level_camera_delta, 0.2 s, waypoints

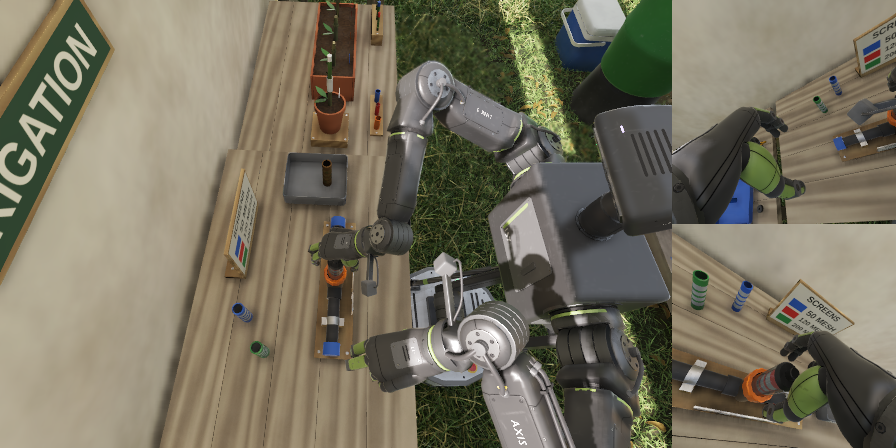R 6 797 280, 0 100 1, -97 0 25, 75, tips 15 2 125, 24 91 125, 6 92 125, -10 40 66, -21 38 59. L 85 620 58, 0 100 0, 98 0 18, 75, tips 15 -2 124, 24 -92 126, 6 -92 126, -10 -40 66, -21 -39 59. Base. Camera 983, 1 90 44, 100 -1 0

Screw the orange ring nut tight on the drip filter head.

R501502500487508506501t500500500i500500500m500500500r500500500l500501501 L500500500500500500501t500500500i500500500r500500500l500500500 B500500500
